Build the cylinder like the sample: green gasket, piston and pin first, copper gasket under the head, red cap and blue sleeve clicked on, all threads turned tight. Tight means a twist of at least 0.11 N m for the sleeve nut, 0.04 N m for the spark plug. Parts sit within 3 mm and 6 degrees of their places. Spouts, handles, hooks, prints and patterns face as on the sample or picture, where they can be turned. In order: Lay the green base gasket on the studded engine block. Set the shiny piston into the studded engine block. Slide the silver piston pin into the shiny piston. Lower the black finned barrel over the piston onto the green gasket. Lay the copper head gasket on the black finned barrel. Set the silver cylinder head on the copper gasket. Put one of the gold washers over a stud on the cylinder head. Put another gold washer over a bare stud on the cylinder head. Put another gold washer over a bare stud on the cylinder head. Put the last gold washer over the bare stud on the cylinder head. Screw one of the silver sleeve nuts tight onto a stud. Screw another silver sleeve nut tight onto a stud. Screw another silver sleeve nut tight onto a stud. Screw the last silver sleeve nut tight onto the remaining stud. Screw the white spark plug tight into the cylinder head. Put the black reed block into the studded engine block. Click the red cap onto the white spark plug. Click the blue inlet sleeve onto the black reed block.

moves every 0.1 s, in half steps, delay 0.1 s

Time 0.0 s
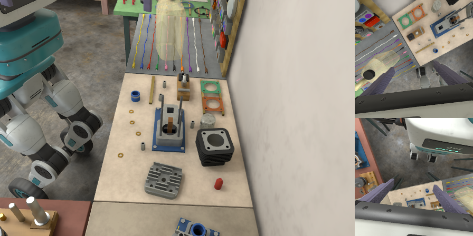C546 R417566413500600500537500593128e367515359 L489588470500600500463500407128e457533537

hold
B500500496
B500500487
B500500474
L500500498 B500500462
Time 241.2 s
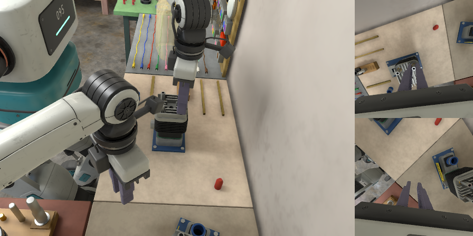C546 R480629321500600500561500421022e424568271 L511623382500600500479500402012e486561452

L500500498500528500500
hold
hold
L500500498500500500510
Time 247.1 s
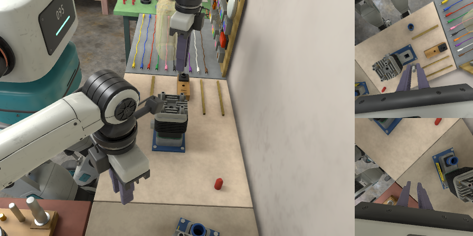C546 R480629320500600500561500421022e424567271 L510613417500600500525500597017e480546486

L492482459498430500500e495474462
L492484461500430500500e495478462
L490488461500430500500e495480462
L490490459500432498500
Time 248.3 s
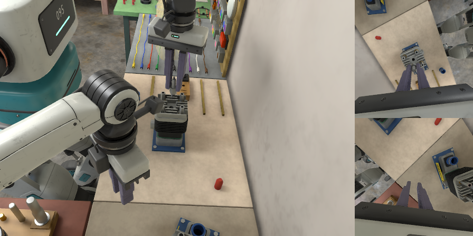C546 R480629320500600500561500421022e424568271 L505613390500600501403500523017e477536459

L500526498
hold
hold
hold
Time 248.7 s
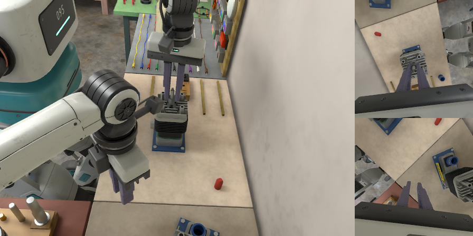C546 R480629320500600500561500421022e424568271 L504619389500600500401500515017e478538458

L500504500
L502508501
L502508501
L500508500
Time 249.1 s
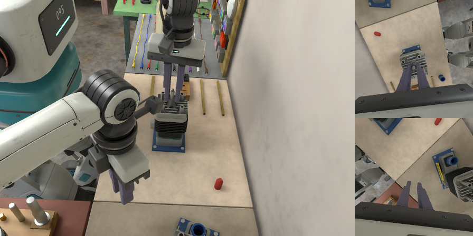C546 R480629320500600500561500421022e424568271 L504620389500600500401500515017e478538458

L500508500
L500506500
L500504500
hold
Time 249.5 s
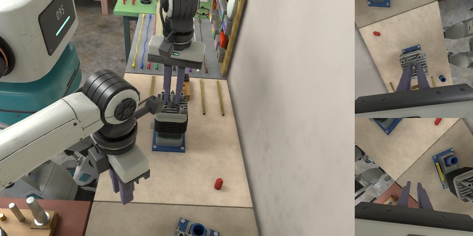C546 R480629320500600500561500421022e424568271 L504621389500600500401500515017e478539458

hold
hold
L500504500
L500506500500506500500
L500506500502544500500
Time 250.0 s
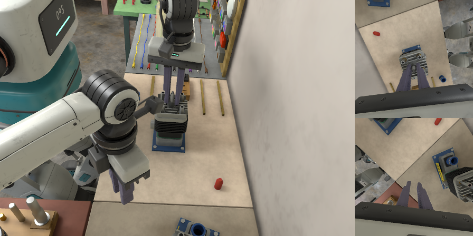C546 R480629320500600500561500421022e424568271 L504622389500600500401500516017e478539458

L500502500501584498500
L500502500500600500500
L500502500500604500500
L500502500500606500500
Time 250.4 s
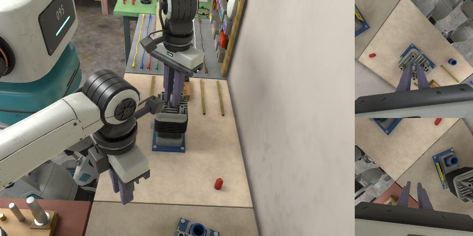C546 R480629320500600500561500421022e424568271 L505622389500600500437500578017e481544459

L500502500500606500500
L500502500500604500500
L500502500500604500500
L500502500500604500500
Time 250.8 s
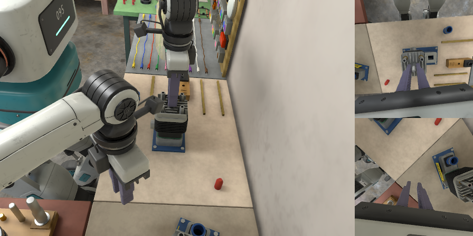C546 R480629320500600500561500421022e424568271 L505623389500600500503500600017e483547460

L500502500500604500500
L500502500502606500500
L500502502502606500500e502508501
L500502502500604500500
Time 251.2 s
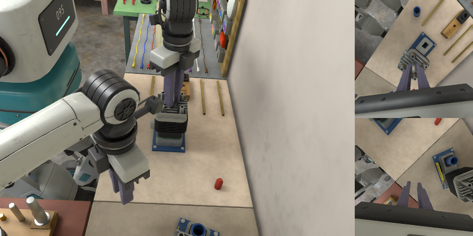C546 R480629320500600500561500421022e424568271 L504623389500600500575500567017e484552461

L500502502502604500500
L500502502502604500500
L500502502502604500500
L500502502502604500500
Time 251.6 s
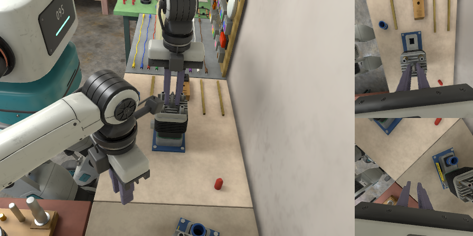C546 R480629320500600500561500421022e424568271 L504623389500600500600500493017e485555462

L500502502502604500500
L500502502502606500500
L502502501502606500500
L502502501502604500500
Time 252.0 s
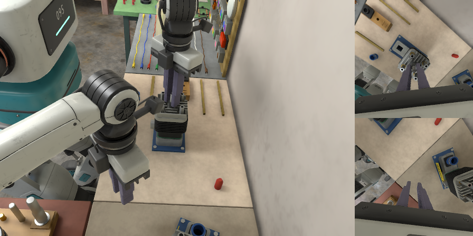C546 R480629320500600500561500421022e424568271 L504623389500600500563500422017e486558462

L502502501502604500500
L502502501500604498500
L502502501500604498500
L502502501502604500500
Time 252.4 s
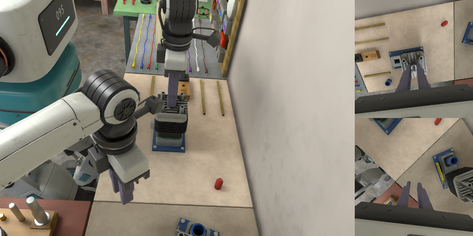C546 R480629320500600500561500421022e424568271 L504623389500600499488499401017e487561462

L502502500502602500500
L502502500501584498500
L502502500500562498512
L502502500500536500500
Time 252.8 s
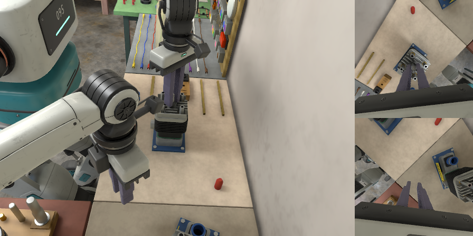C546 R480629321500600500561500421022e424568271 L504623389500600500427500432017e487563462

L502502500502516500500
hold
hold
hold
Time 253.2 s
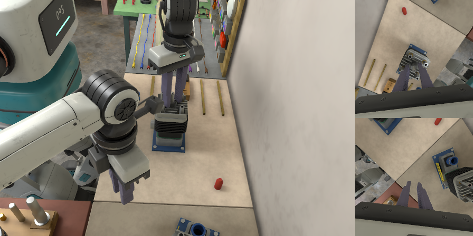C546 R480629320500600500561500421022e424568271 L505623389500600500419500441029e487563461

hold
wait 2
L500500500500456500500
L500500500500414500500e497484503
L500500500500402500500
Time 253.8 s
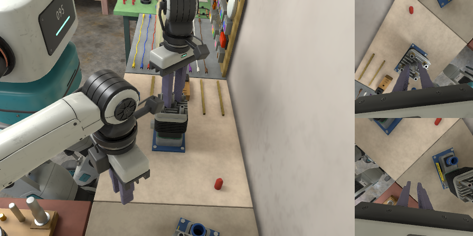C546 R480629320500600500561500421022e424568271 L505623389500600500435500424029e487563461

L500498500498400499500
L500500500498400500500
L500500500500400500500
L500500500500400500500
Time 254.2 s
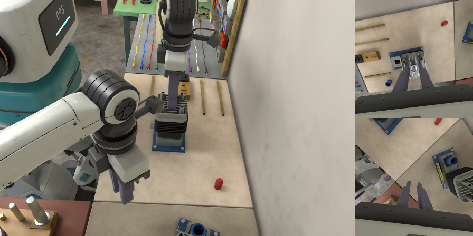C546 R480629320500600500561500421022e424568271 L505623389500600500506500400029e487560462

L500498500500402500500
L500500500500402500500
L498500500498400500500
L500500500498400500500
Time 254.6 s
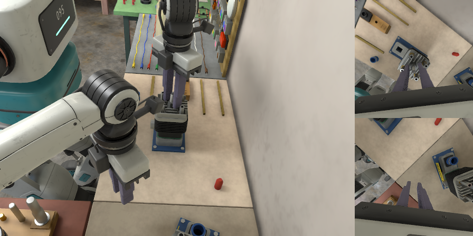C546 R480629320500600500561500421022e424568271 L504623389500600500574500432029e486558461

L500500500500400500500
L500500500500400500500
L500500500500400500500
L500500500500400500500e494480499
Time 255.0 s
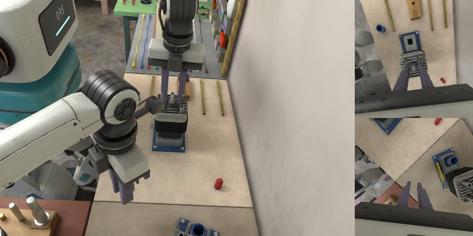C546 R480629320500600500561500421022e424568271 L504623389500600500600500503029e486556462

L500500498500402500500
L500500500500402500500
L500500500500400498500
L500500502500400500500
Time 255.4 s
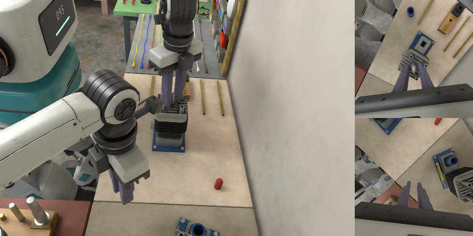C546 R480629320500600500561500421022e424568271 L505623389500600500570500572029e484552461

L500498500500400500500
L500500500500400500500
L500500500500402500500
L500500500500402500500
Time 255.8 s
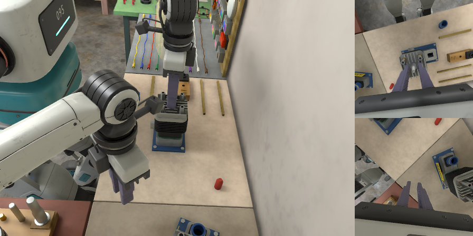C546 R480629320500600500561500421022e424568271 L505623389500600500500500600029e483549461

L500500500500400498500e488474495
L500500500500400498500
L498498500500404500500
L500500500500420500500
